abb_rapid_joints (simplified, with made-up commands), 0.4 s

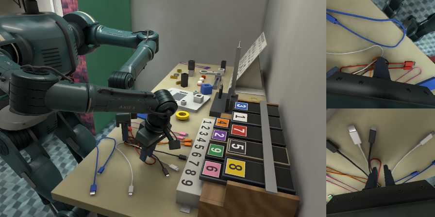R joints 88 26 -105 72 110 -83 61, 492 -135 32, -30 10 -95, -32 -95 0, 19. L joints 87 4 -102 93 -94 78 -65, 383 -61 31, 0 0 -100, -43 90 0, 0. Torso joints 348. Base. Camera 732 -699 503, -28 85 -45, 95 32 1
T_ROB_R: MoveAbsJ [88.4,25.9,-105.4,71.6,110.2,-82.9,61.1], v10, fine, tool0;
T_ROB_R: g_MoveTo 18.6;
T_ROB_L: MoveAbsJ [87.0,4.0,-101.9,92.7,-93.7,78.2,-64.9], v10, fine, tool0;
T_ROB_L: g_MoveTo 0.0;
Set_torso [348.4];
Set_base [0.0,0.0,0.0];

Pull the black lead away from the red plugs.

T_ROB_R: MoveAbsJ [86.5,25.8,-105.7,71.1,109.1,-81.3,60.8], v50, fine, tool0;
T_ROB_L: MoveAbsJ [85.6,3.7,-103.1,92.1,-95.1,76.9,-64.9], v40, fine, tool0;
Set_base [0.0,0.2,0.0];
